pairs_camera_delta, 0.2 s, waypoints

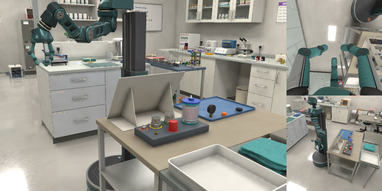R -467 -156 1201, -2 97 26, 99 -1 13, 42, tips 0 -29 153, 25 15 153, -25 15 152. Base. Camera 508, 1 -97 -26

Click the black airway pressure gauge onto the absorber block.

position x=-3 y=+2 z=-1 rotation rx=+0.1 ry=+0.1 rz=-0.2 grip=+1 thumb thumb_x=+0 thumb_y=+0 thumb_z=+0 index index_x=+0 index_y=+0 index_z=+0 middle middle_x=+0 middle_y=+0 middle_z=+0 | base forward=-13 left=+0 turn_left=-0.3
